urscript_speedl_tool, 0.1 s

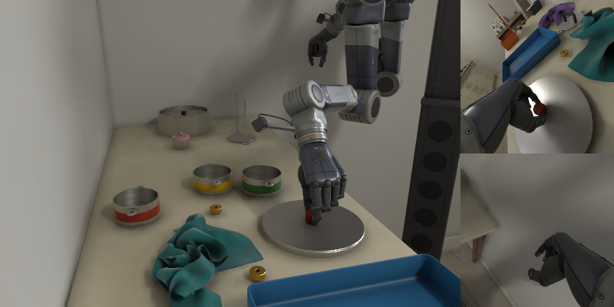R 334 180 1531, -2 100 3, -55 -4 83, 17, tips 15 25 124, 15 70 126, 6 43 74, -10 40 66, -21 39 59. L 154 371 668, 1 100 -4, -16 4 99, 11, tips 15 -27 124, 16 -63 125, 7 -43 71, -10 -40 63, -21 -39 56. Base. Camera 404, -1 34 94, 100 3 0

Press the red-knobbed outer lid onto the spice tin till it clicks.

speedl(in_tool([0.000, 0.000, 0.000, 0.00, 0.00, 0.00]), a=5) # right
rq_move(211) # right
set_thumb([0.000, 0.000, 0.000]) # right
set_index([0.000, 0.000, 0.000]) # right
set_middle([0.000, 0.000, 0.000]) # right
set_ring([0.000, 0.000, 0.000]) # right
set_little([0.000, 0.000, 0.000]) # right
speedl(in_tool([-0.001, -0.002, -0.061, 0.00, 0.00, 0.00]), a=5) # left
rq_move(255) # left
set_thumb([0.000, 0.000, 0.000]) # left
set_index([0.000, 0.000, 0.000]) # left
set_middle([0.000, 0.000, 0.000]) # left
set_ring([0.000, 0.000, 0.000]) # left
set_little([0.000, 0.000, 0.000]) # left
set_base([0.000, 0.000, 0.00])
